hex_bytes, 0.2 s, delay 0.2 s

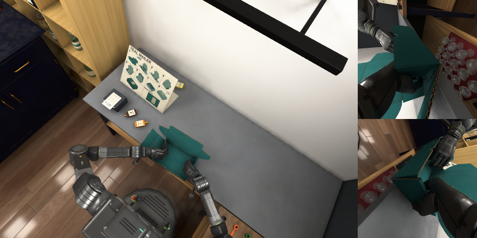R 192 1345 244, 35 84 41, -85 10 52, 17, tips 15 34 123, 20 67 125, 4 64 125, -12 62 121, -28 63 109. L 12 1351 362, 42 66 62, -83 0 56, 0, tips 15 -39 124, 21 -54 126, 4 -52 124, -12 -49 120, -27 -50 109. Base. Camera 1374, 8 91 40, 100 -8 0

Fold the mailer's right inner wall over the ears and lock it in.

7F97FD7FA800800800FF880D8297EE8047F37FF7FC7EC7F9800800800800800800800800800800800800FFF800800800800800800800800800800800800800800800800800800
